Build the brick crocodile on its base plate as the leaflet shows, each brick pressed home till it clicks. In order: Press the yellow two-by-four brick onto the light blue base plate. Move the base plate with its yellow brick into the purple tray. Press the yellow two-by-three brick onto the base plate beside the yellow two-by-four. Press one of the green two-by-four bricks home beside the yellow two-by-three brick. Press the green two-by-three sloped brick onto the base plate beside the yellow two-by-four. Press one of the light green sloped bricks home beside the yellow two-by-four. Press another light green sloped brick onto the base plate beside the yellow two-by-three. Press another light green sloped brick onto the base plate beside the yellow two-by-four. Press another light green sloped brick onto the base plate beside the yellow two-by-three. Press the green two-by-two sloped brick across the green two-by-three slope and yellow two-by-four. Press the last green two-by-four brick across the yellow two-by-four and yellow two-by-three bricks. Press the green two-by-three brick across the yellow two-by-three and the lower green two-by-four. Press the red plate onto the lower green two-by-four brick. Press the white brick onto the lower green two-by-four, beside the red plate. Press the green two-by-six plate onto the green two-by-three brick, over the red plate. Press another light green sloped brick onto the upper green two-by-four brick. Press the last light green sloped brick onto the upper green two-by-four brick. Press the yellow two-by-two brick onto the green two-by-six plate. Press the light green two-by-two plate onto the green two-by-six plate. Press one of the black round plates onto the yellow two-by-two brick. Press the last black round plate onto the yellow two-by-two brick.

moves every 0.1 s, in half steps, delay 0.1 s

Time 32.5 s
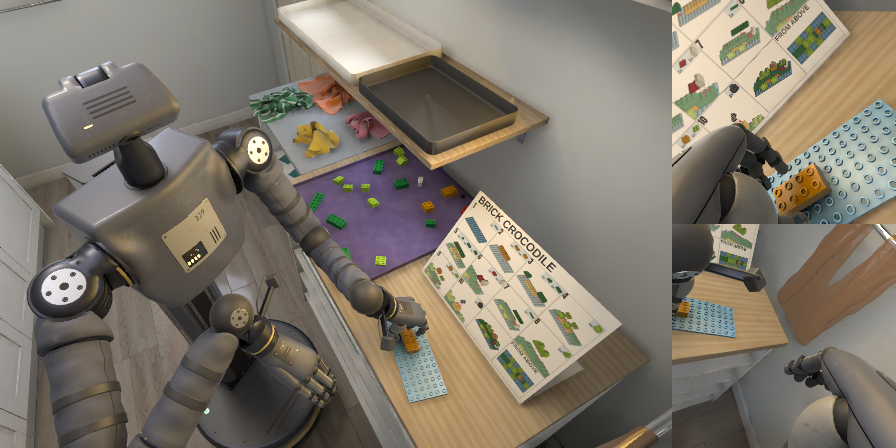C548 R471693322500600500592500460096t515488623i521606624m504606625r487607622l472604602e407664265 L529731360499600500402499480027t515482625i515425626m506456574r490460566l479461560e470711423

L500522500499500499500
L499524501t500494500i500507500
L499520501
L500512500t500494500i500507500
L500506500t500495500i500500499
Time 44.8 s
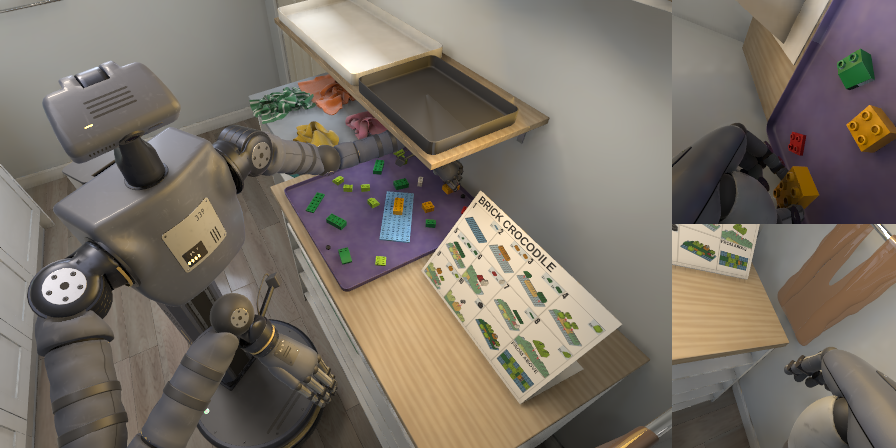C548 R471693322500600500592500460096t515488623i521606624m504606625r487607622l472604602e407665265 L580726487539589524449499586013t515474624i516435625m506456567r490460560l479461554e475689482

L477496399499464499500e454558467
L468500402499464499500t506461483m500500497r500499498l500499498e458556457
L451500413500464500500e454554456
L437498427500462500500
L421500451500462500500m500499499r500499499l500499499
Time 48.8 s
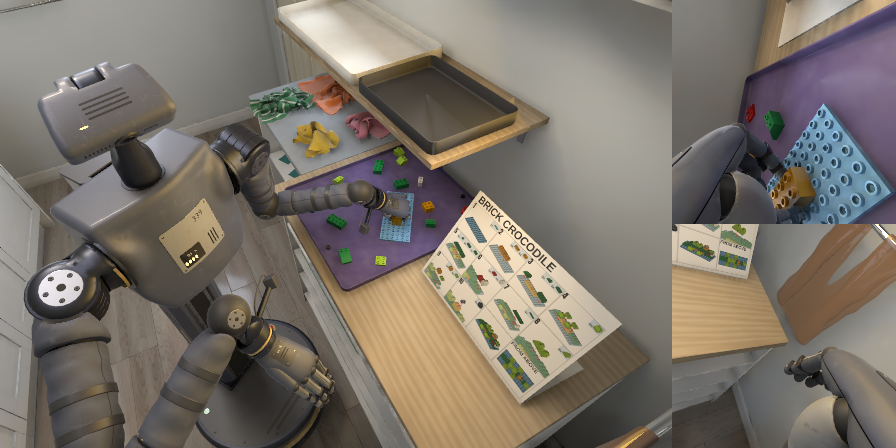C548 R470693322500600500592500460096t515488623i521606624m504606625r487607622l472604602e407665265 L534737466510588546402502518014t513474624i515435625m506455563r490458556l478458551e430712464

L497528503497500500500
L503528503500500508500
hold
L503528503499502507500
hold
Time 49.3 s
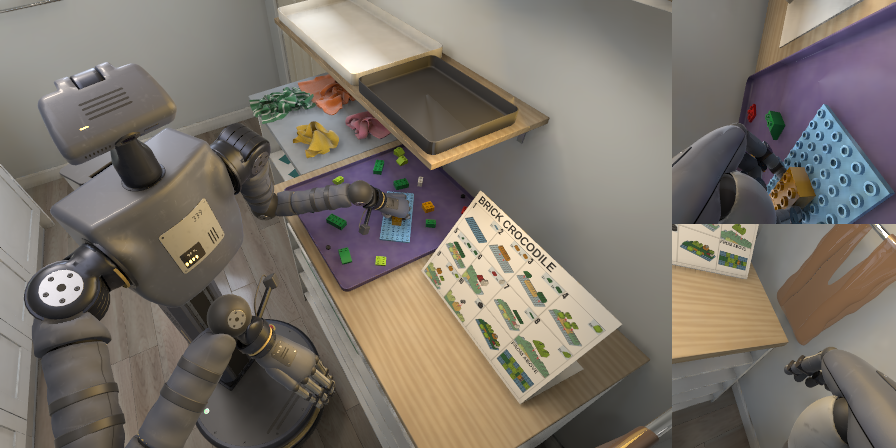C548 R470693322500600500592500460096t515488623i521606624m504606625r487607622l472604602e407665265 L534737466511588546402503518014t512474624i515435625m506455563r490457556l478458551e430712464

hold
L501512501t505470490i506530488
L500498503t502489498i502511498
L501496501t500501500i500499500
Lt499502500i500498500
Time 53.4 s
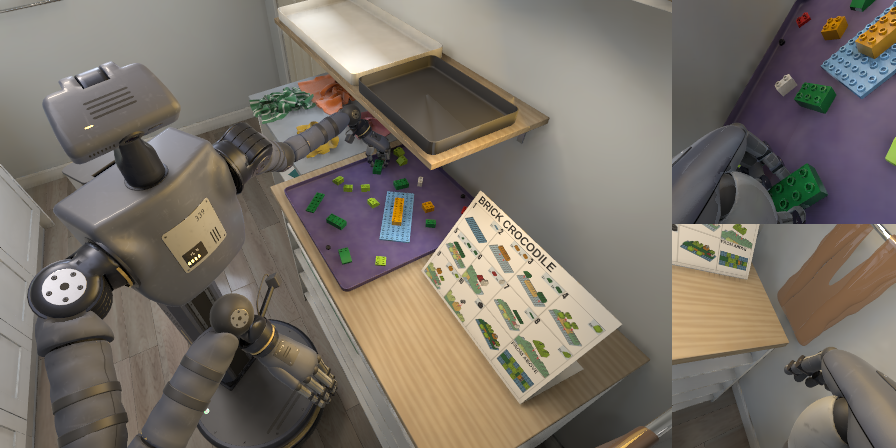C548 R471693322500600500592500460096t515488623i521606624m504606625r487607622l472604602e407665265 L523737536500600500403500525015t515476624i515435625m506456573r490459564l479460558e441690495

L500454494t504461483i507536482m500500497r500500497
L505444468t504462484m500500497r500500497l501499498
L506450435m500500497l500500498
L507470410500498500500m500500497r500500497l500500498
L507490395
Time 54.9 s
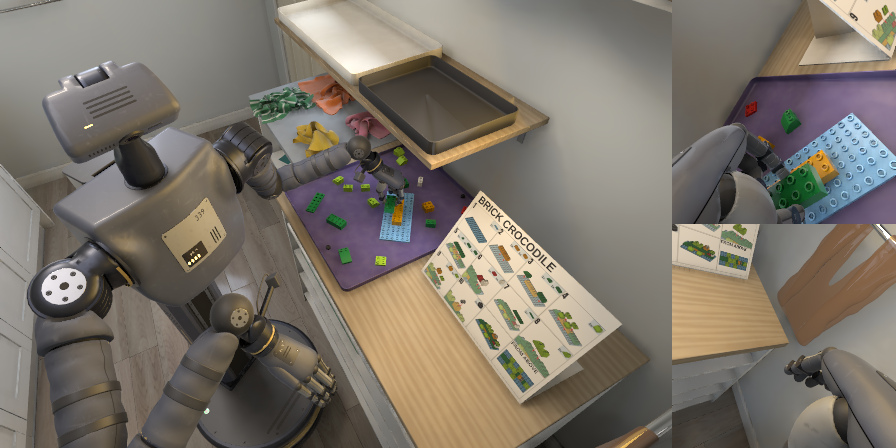C548 R471693322500600500592500460096t515488623i521606624m504606625r487607622l472604602e407664265 L529726468500600500402500521014t515475624i516435625m507455563r490458556l478458551e432706475

L506510421499498501500
L505516448
L503512475
hold
hold
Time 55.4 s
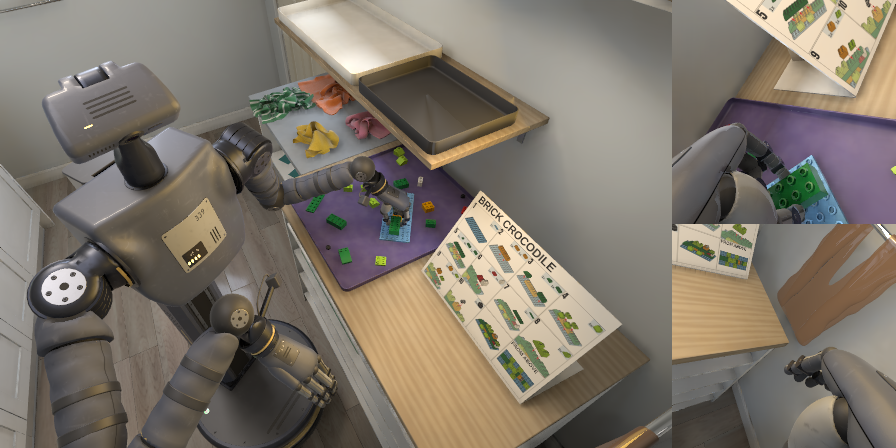C548 R471693322500600500592500460096t515488623i521606624m504606625r487607622l472604602e407664265 L530728453500600500402500520014t515475624i516435625m507455563r490458556l478458551e434709470

hold
hold
L501516501
L503530506501498499500
L503530506
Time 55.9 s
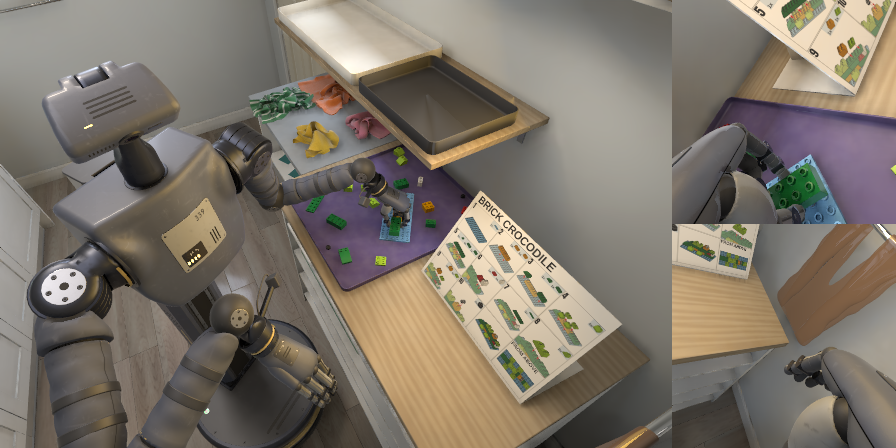C548 R471693322500600500592500460096t515488623i521606624m504606625r487607622l472604602e407664265 L531731453500600500402500519014t515475624i516435625m507455563r490458556l478458551e433709470

L501522504
L500514503500500500500
L499510501
L499504501
L497502503
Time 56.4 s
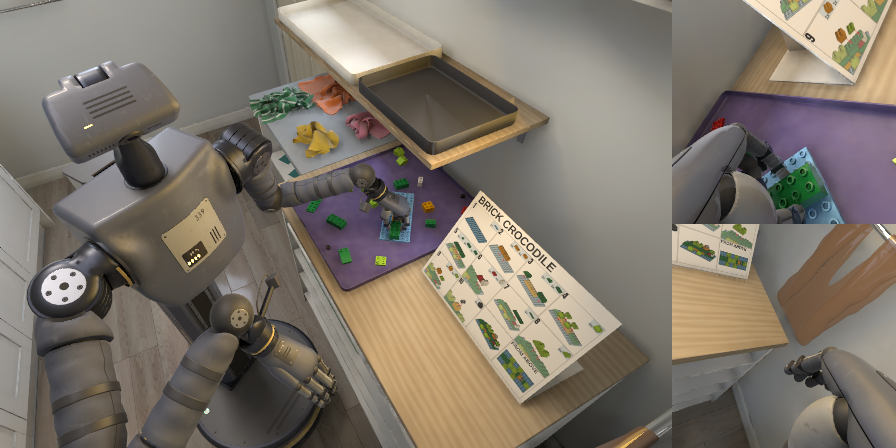C548 R471693322500600500592500460096t515488623i521606624m504606625r487607622l472604602e407664265 L531735454500600500402500519014t515475624i516435625m507455563r490458556l478458551e432709469

L501502501
L506502500
L503502500
L496502499
L497502500
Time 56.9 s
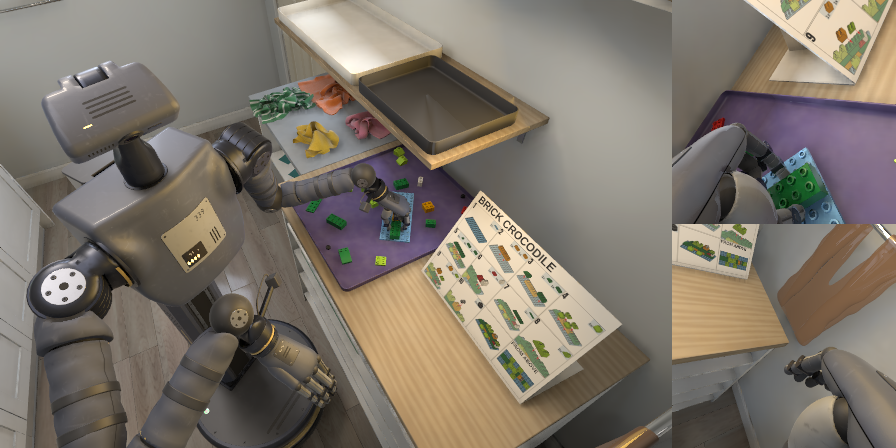C548 R471693322500600500592500460096t515488623i521606624m504606625r487607622l472604602e407664265 L531735454500600500402500519014t515475624i516435625m507455563r490458556l478458551e432709469

L500504500
L503514500500500503500
L503526500
L497532500499500496500
L494534500499500490500
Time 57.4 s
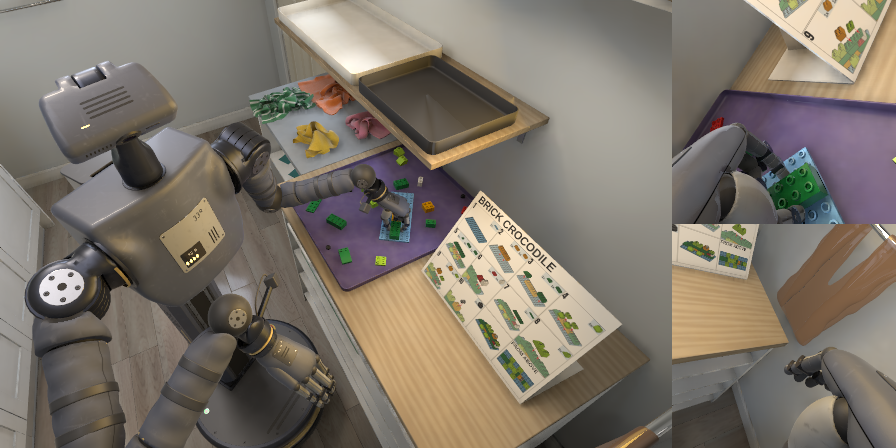C548 R470693322500600500592500460096t515488623i521606624m504606625r487607622l472604602e407664265 L531736454502600500402502519014t515475624i516435625m507455563r490458556l478458551e431710468

L501532501500500500500
L506530500501500513500
L501530501499500507500
L494530503497500494500
L496530501499500499500
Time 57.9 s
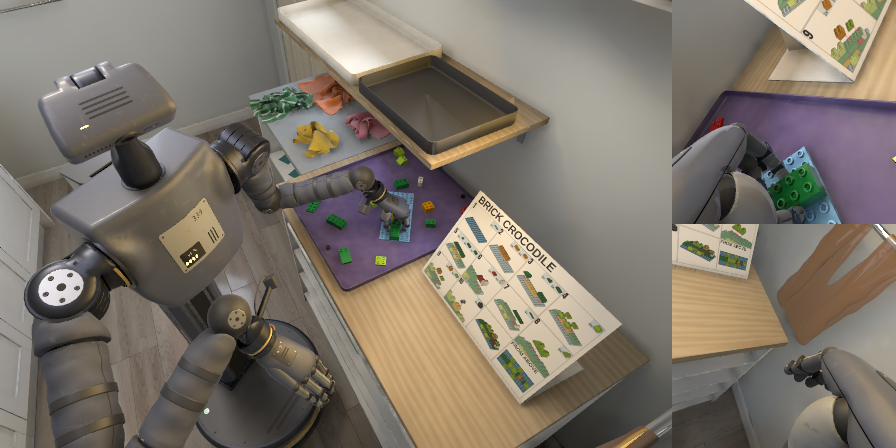C548 R470693322500600500592500460096t515488623i521606624m504606625r487607622l472604602e407665265 L531736454504600500402504519015t515475624i516436624m507455563r490458556l478458551e430710468

L501530501500500508500
L503530500501500510500
L501530501500500506500
hold
hold
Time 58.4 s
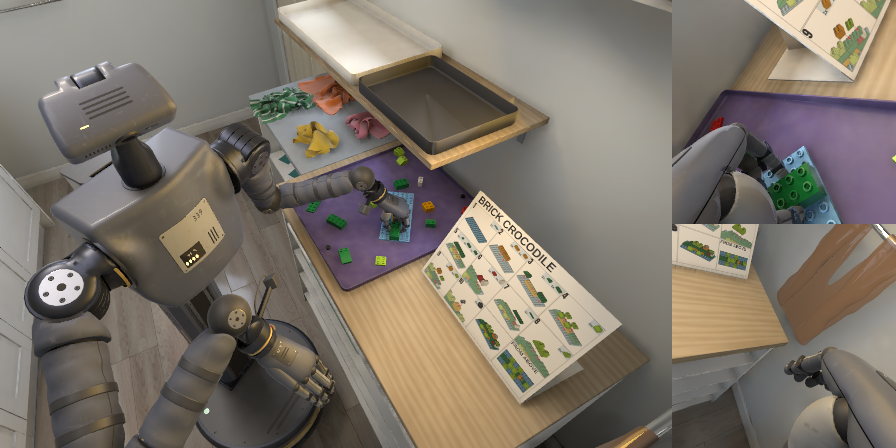C548 R470693322500600500592500460096t515488623i521606624m504606625r487607622l472604602e407665265 L531737454502600500402501519015t515475624i516436624m507455563r490458556l478458551e432710468

L500512500t502479494i503519493
L500498500t500501500i500501500
L500496500t500502500i500499500
L499496501t500502500i500497500
L497492500t500502499i500496500
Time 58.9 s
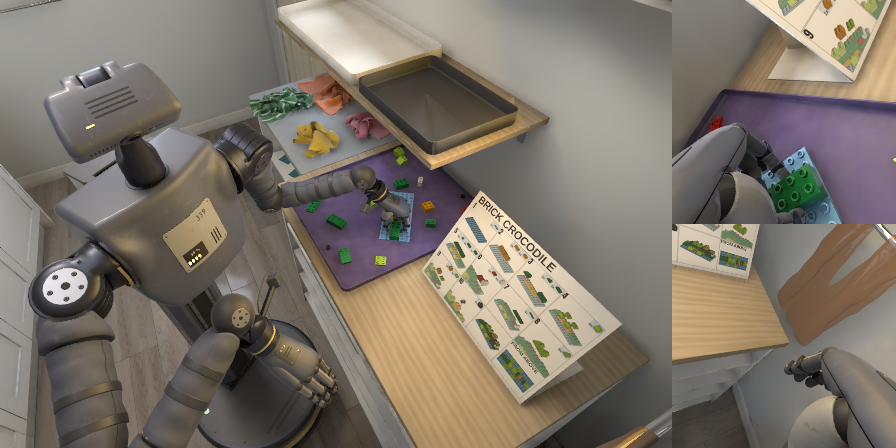C548 R471693322500600500592500460096t515488623i521606624m504606625r487607622l472604602e407665265 L531736454500600500402500519019t515478624i515433625m507455563r490458556l478458551e432710469

L499488499t500507499i500492500m500501503r500501502l500501501
L501474499500504500500t500505500i500492500m500501507r500501504l500500503
L500462500500514500500t500503501i500495501m500501508l500501504
L492460497500534500500t500500501i500498501m500501507r500501507e512480538
L480464491500556500500t500499501m500500505r500501505l501502504e509470550
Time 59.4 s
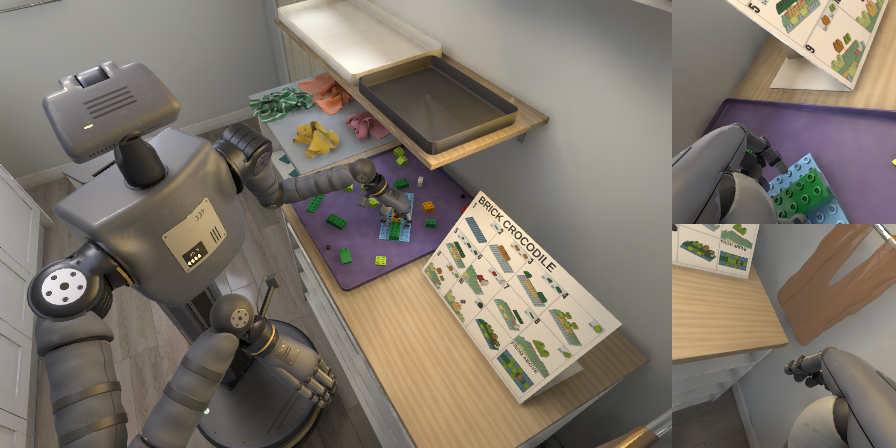C548 R471693322500600500592500460096t515488623i521606624m504606625r487607622l472604602e407664265 L530729453500600500405500531028t515484624i515425625m507457571r490459561l478459555e434707474

L469474486500566500500r500501505e505466554
L463484483500568500500l501501503e502466548
L462494481500568500500e504470541
L461498480499568501500l500500502e510472535
L461500480499568501500m500500501l500500501e514474531
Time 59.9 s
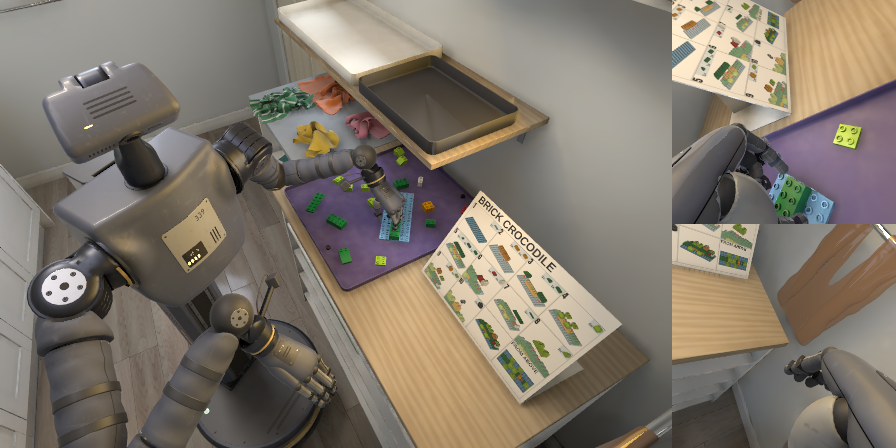C548 R471693322500600500592500460096t515488623i521606624m504606625r487607622l472604602e407665265 L522725449501600501436500577027t515483625i515425626m507457574r490460566l479461559e435700484

L459500481499568501500e518474527
L459500481499568501500e524476524
L461502480500568503500e528478520
L461502480501568501500
L461500480500568500500
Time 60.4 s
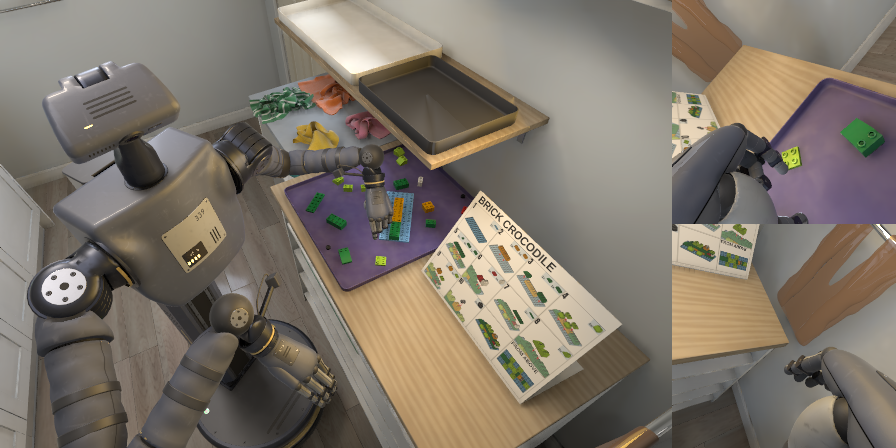C548 R471693322500600500592500460096t515488623i521606624m504606625r487607622l472604602e407665265 L511725444500600501494499600027t515483625i515425626m507457574r490460566l479461559e440694491

L461500480499568501500
L461500480499568501500
L462500481500566500500e544464522
L461500480501566501500e549452527
L459500481500568503500e554454520
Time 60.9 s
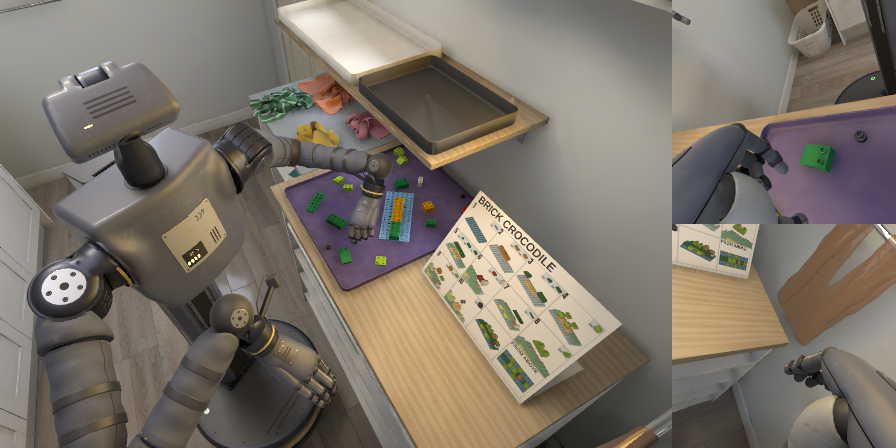C548 R471693322500600500592500460096t515488623i521606624m504606625r487607622l472604602e407665265 L500725438501600501559499580027t515483625i515425626m507457574r490460566l479461559e452683498

L461502480499568501500e559448518
L461504480499566501500e559454509
L462504481500564500500e562458501
L472506486500552500500e554462498
L483508491499536501500e537478495
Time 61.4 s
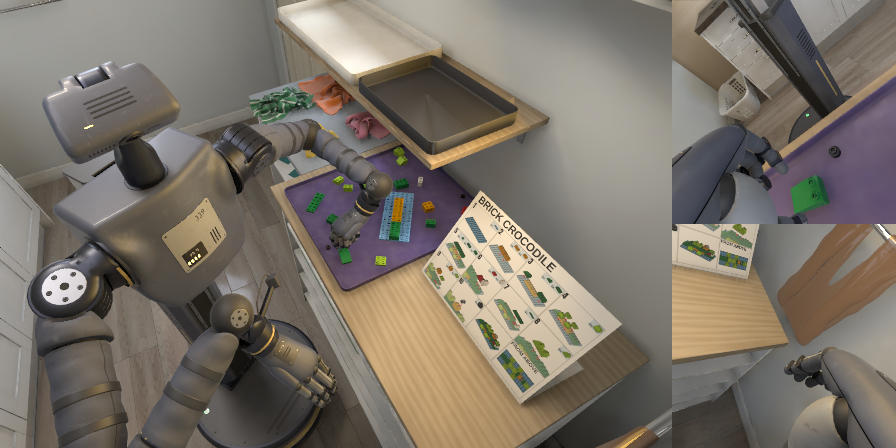C548 R471693322500600500592500460096t515488623i521606624m504606625r487607622l472604602e407665265 L490726434501600501593499537027t515483625i515425626m507457574r490460566l479461559e465674500

L492506497499518501500e517494495
hold
L500500500
hold
L500504500
L503520503500500500500
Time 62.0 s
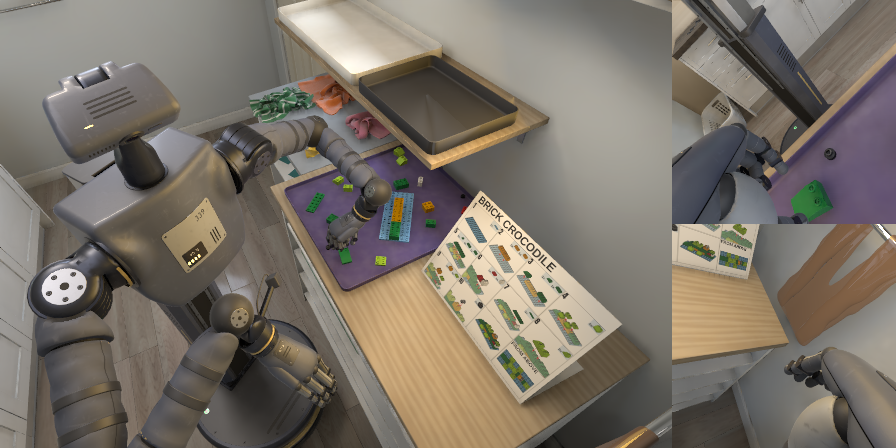C548 R471693322500600500592500460096t515488623i521606624m504606625r487607622l472604602e407665265 L489727433500600500597500526027t515483625i515425626m507457574r490460566l479461559e470671499

L504536504500502500500
L504542504
L501538501t500495500i499505500
L499528501t500494500
L500516500i500506500
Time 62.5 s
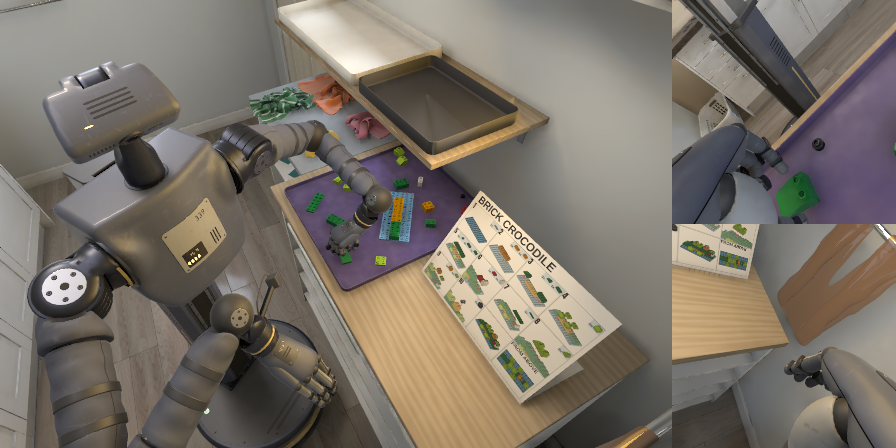C548 R471693322500600500592500460096t515488623i521606624m504606625r487607622l472604602e407665265 L489736434500600500597500525024t515481625i515427626m507457574r490460566l479461559e469675497

Lt500495500i500507500
L500502500t500495500i500507500
Lt500495500i500507500
Lt501492498i502509497m500500499
Lt502476492i504524491m500500497r500500498l500500498
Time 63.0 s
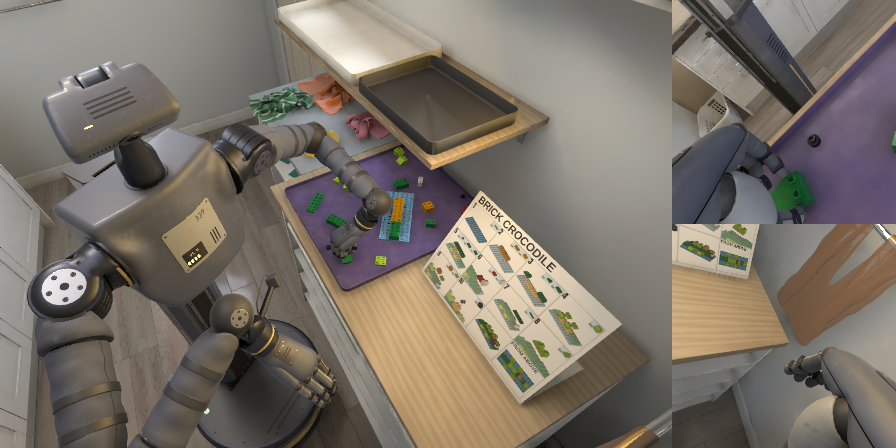C548 R471693322500600500592500460096t515488623i521606624m504606625r487607622l472604602e407665265 L489737434500600500597500525016t515476625i515433626m507457574r490460566l479461559e469675497

Lt504463484i507536482r500500497
L500496500t505460482i507537481m500500497l501500497
L499476499t505460482i508538481m500500497r500500497
L501454501500496500500m500500497r500500497l501499497
L513446516500474500500m500500497r500500497
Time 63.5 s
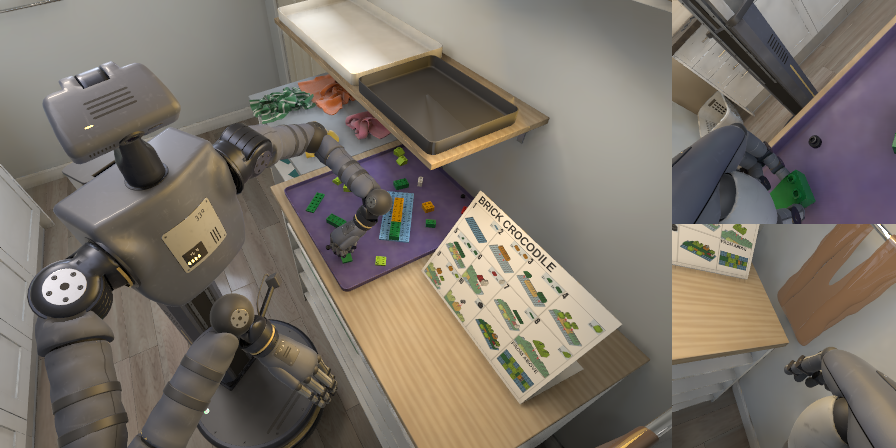C548 R471693322500600500592500460096t515488623i521606624m504606625r487607622l472604602e407665265 L489735434500600500597500525013t515474624i515434625m507456571r490460563l479461557e469674498

L524452530500452500500m500500497r500500497l500500498e462472532
L535472544500438500500m500500497r500500497l500500498
L542490551500432500500
L545498557500430500500t504461483m500500497r500499498l500499498
L546500558501430501500
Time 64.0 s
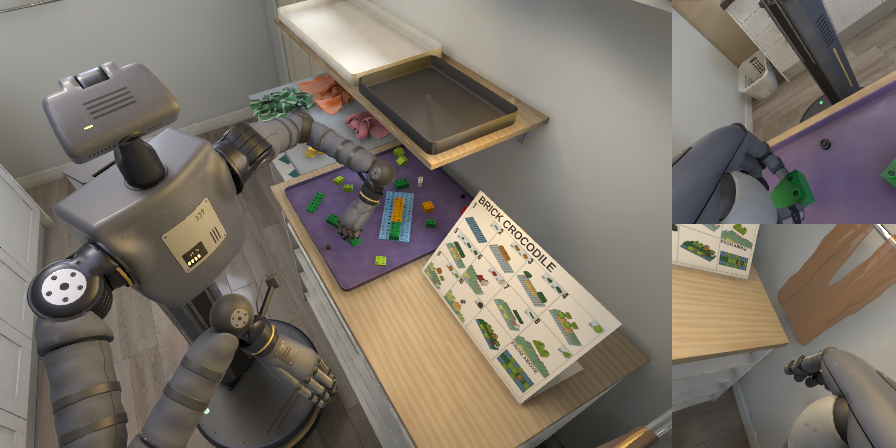C548 R471693322500600500592500460096t515488623i521606624m504606625r487607622l472604602e407665265 L498725444500600500573500568013t515474624i515434625m507456566r491460558l479460553e455672504

L546500556503430500500
L546500556501430499500m500499498r499499499l500499499
L546500556501432499500
L545502557501432499500
L546500556501430499500r500499499
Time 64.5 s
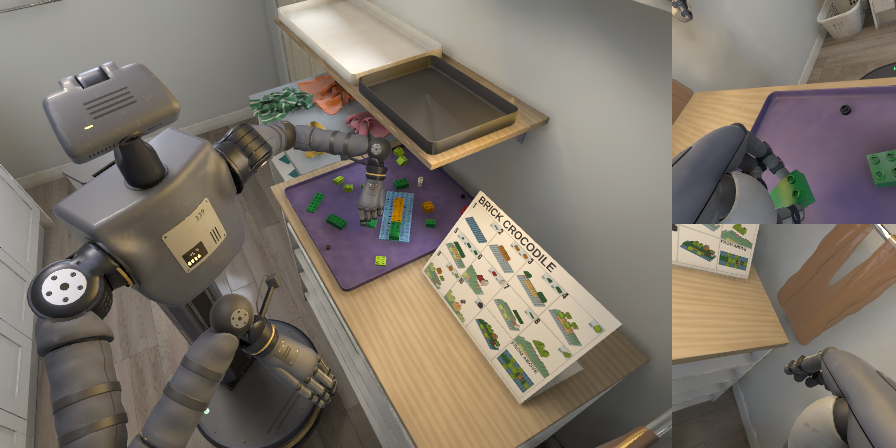C548 R471693322500600500592500460096t515488623i521606624m504606625r487607622l472604602e407665265 L510725459500600500517500599014t515474624i515434625m507455563r490459557l478458551e442677503

L545500554500430500500
L545500554501432499500e475510494
L545500554501432499500e477508494
L546500556501430499500e482510493
L548500554501430499500e487512493
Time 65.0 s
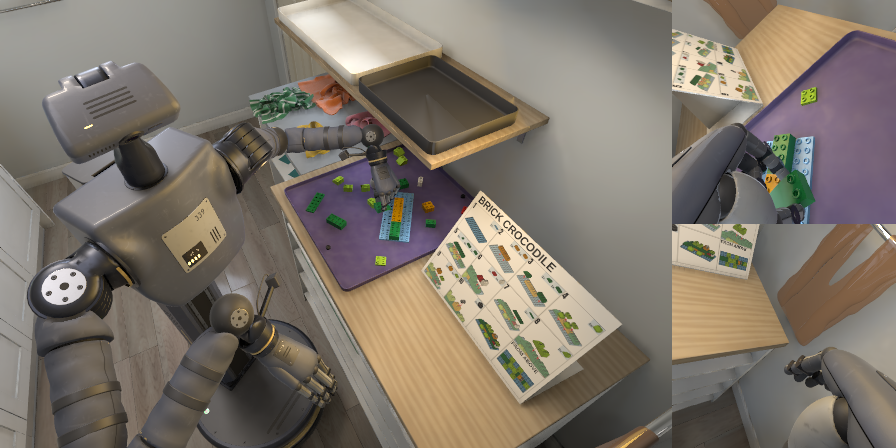C548 R471693322500600500592500460096t515488623i521606624m504606625r487607622l472604602e407664265 L522725474499600500453500588014t515474624i515434625m507455562r490458556l478458551e436681501

L548500554501430499500
L546500553501430499500
L546502553501432499500
L545506551501434499500
L535510539501446499500
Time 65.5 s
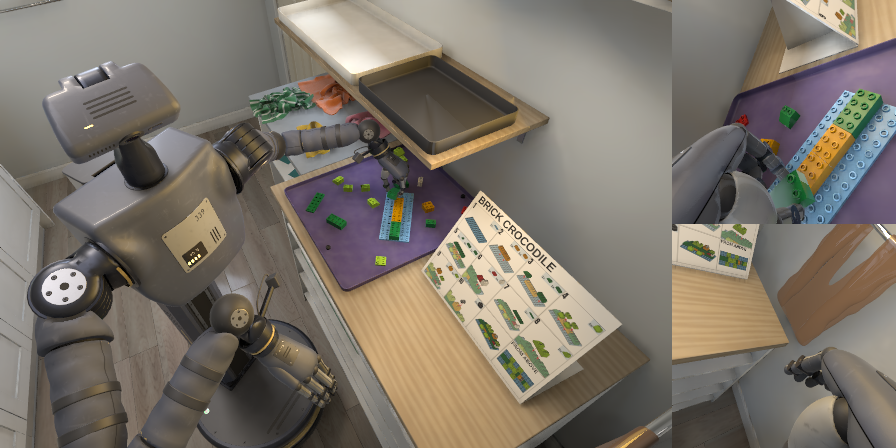C548 R471693322500600500592500460096t515488623i521606624m504606625r487607622l472604602e407665265 L533725488499600500412500548014t515474624i515434625m507455562r490458556l478458551e435683500

L522514523501462499500
L510510510501482499500
hold
L499500499501500499500
hold
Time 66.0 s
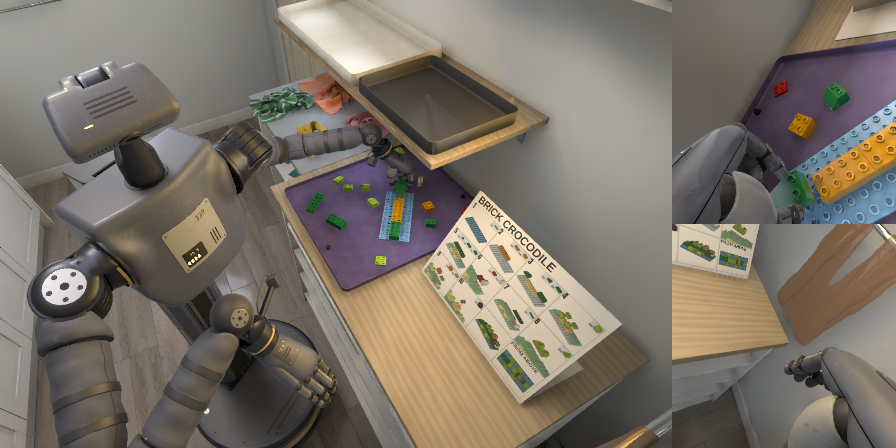C548 R471693322500600500592500460096t515488623i521606624m504606625r487607622l472604602e407665265 L539728494500600500402500520014t515474624i515434625m507455562r490458556l478458551e437686498

hold
L500516500
L499532499
L499532499
L500522497
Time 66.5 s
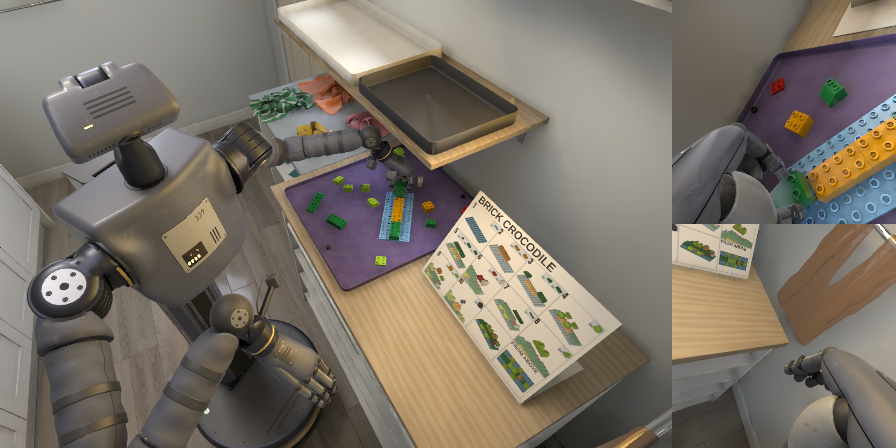C548 R471693322500600500592500460096t515488623i521606624m504606625r487607622l472604602e407665265 L538732494500600500402500520014t515474624i515434625m507455562r490458556l478458551e436687497

L500514497
L500510497
L503504497
hold
L499502499
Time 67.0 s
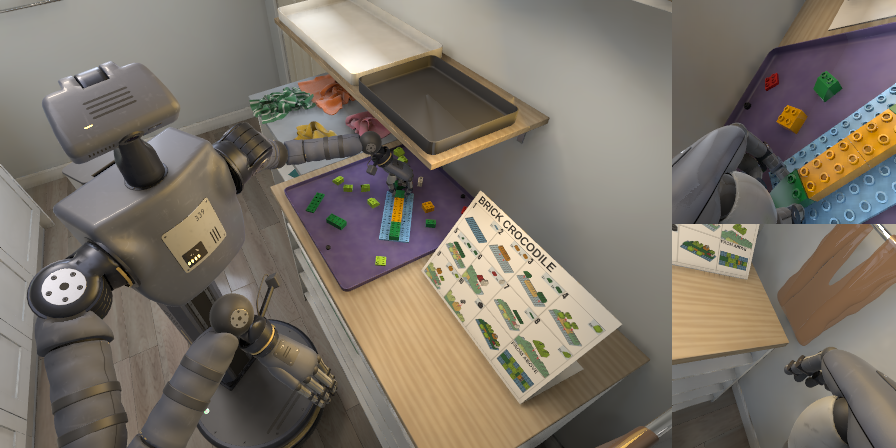C548 R471693322500600500592500460096t515488623i521606624m504606625r487607622l472604602e407665265 L539735493501600500402501520014t515474624i515434625m507455562r490458556l478458551e436688496

L493500501
L496500501
L504502501
L506502500
L500504500
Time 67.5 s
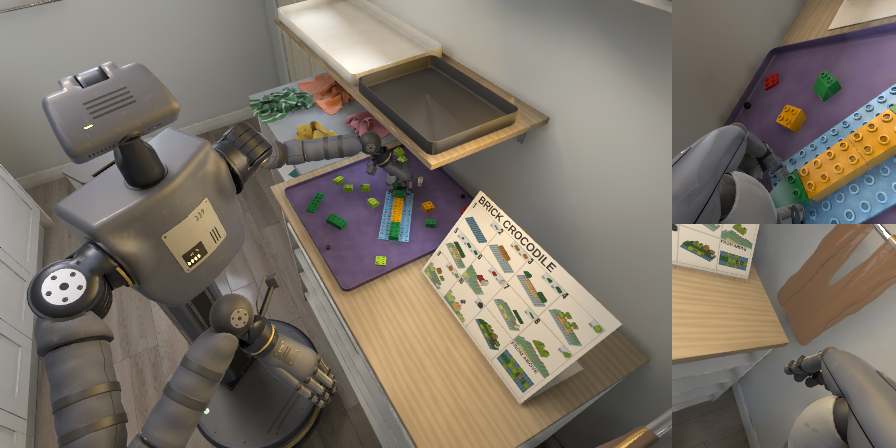C548 R471693322500600500592500460096t515488623i521606624m504606625r487607622l472604602e407665265 L539735493501600500402501520014t515474624i515434625m507455562r490458556l478458551e436688496

L499516499500500503500
L500528500
L496532501500500497500
L491534503499500490500
L499534501499500501500
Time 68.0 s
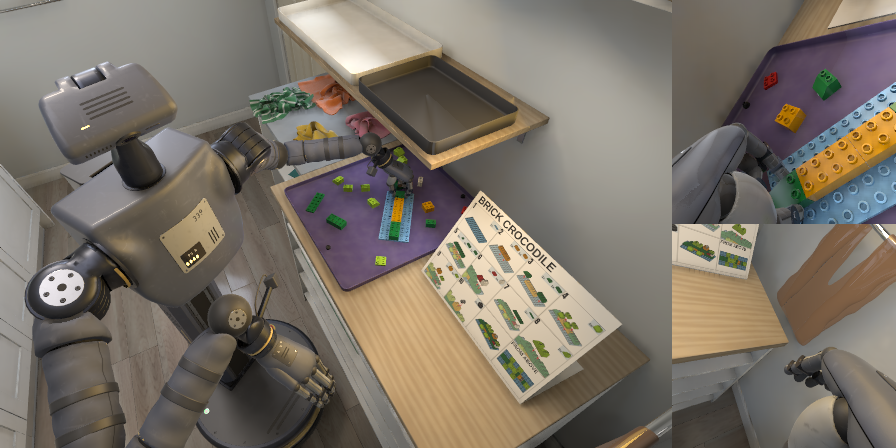C548 R470693322500600500592500460096t515488623i521606624m504606625r487607622l472604602e407665265 L539736493504600501402503520014t514473624i515434625m507455562r490458556l478458551e435690495

L503532500500500514500
L499532501499500507500
L493532504497500494500
L494532503499500499500
L499534501500500508500
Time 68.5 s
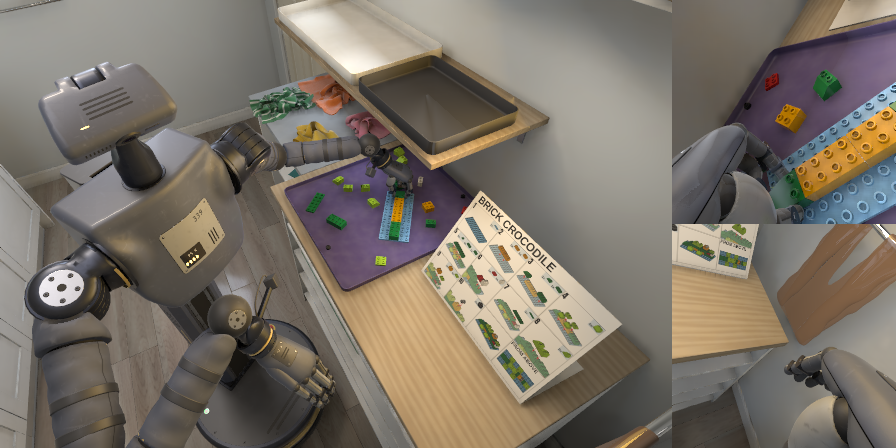C548 R470693322500600500592500460096t515488623i521606624m504606625r487607622l472604602e407665265 L539736493505600500402505520014t514473624i515434625m507455562r490458556l478458551e435690495

L501534501501500510500
hold
L499532501499500504500
hold
L499530501t504470489i506530488r500499500
L499514501t501489497i502511497
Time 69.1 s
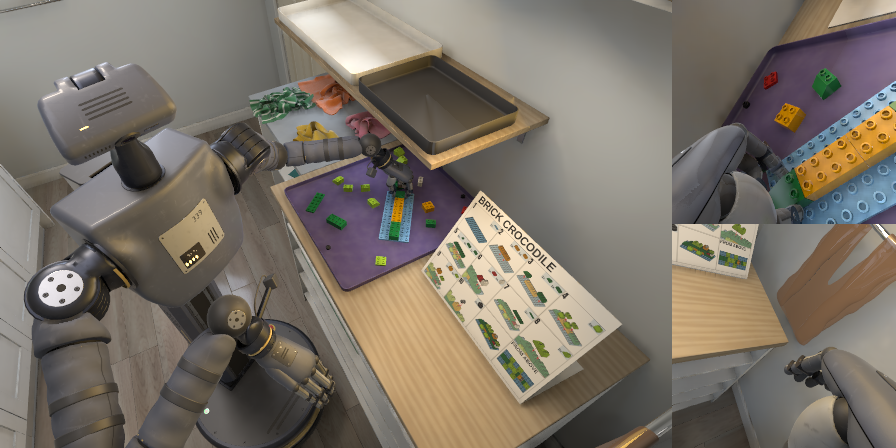C548 R470693322500600500592500460096t515488623i521606624m504606625r487607622l472604602e407665265 L539737493502600501402501520014t514474624i515434625m507455562r490458556l478458551e437689495

L499498501t500501500i500499500r500501500
L499496501t500502500i500498500r500501500
L497496500t500503500i500497500
L497492500t500503500i500496500
L499486499t500508500i500491500m500501505r500501504l500501501
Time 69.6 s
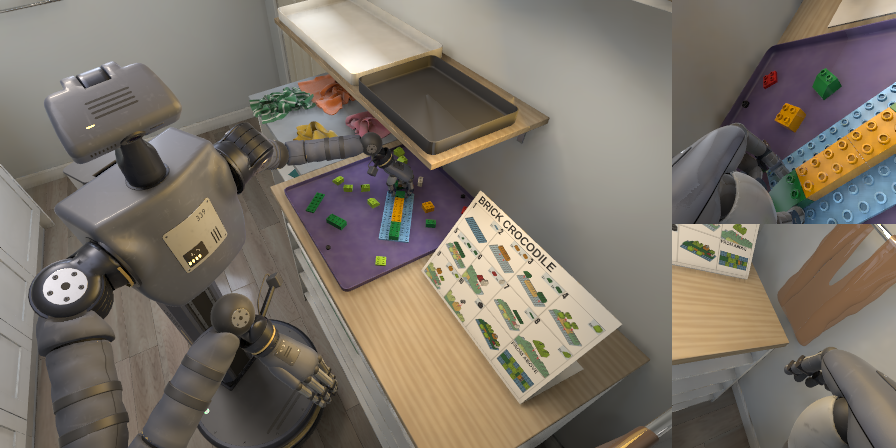C548 R471693322500600500592500460096t515488623i521606624m504606625r487607622l472604602e407665265 L539736493500600500402500520018t514477624i515431625m507455562r490459556l478458551e436688496

L500472500500498500500t501506500i500493500m500501506l500502505
L501456507500494500500t501503500i500497500m499499507r500501507l500501504
L504452535500482500500m499500506l500501503
L506458567500470500500m500500505r500500504l500500502
L506476586499462501500m500501504
